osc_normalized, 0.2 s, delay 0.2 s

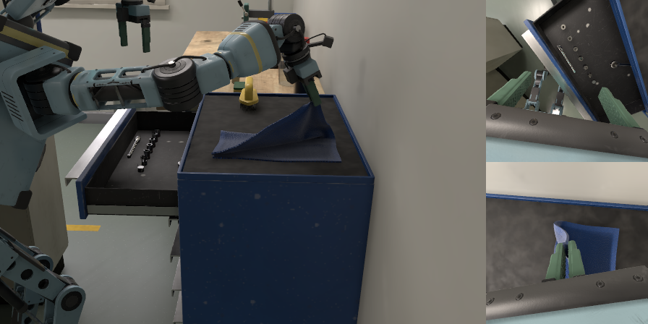R 604 -631 249, 40 -19 -90, -44 -90 0, 7. L 426 -69 327, 0 0 -100, 0 -100 0, 110. Camera -463 -1467 654, 64 66 -40, 72 -69 1

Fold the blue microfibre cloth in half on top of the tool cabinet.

[-0.050, -0.164, -0.101, 0.001, -0.083, -0.166, 0.99, 0.000, 0.000, 0.000, 0.000, 0.000, 0.000, -1.00]
